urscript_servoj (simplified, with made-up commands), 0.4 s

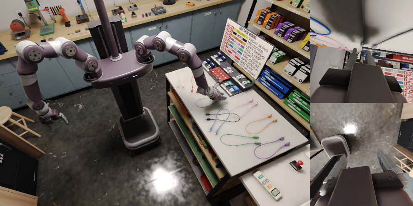R joints 60 27 29 102 0 23 -60, 239 -499 121, 0 0 -100, 0 -100 0, 94. L joints 35 65 24 68 -112 40 -28, 442 620 41, 8 79 -61, -99 11 0, 28. Torso joints 774. Base. Camera 1008 -71 978, -60 18 -78, 38 92 -8
right: servoj([1.0508, 0.4663, 0.4994, 1.7824, 0.0004, 0.3949, -1.0514])
right: rq_move(0)
left: servoj([0.6155, 1.1400, 0.4112, 1.1810, -1.9517, 0.6954, -0.4846])
left: rq_move(178)
set_torso([0.774])
set_base([0.000, 0.000, 0.0000])

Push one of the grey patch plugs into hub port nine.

left: servoj([0.6189, 1.1788, 0.4010, 1.1461, -1.9512, 0.6923, -0.4885])
left: rq_move(184)
set_base([0.000, 0.000, -0.0001])
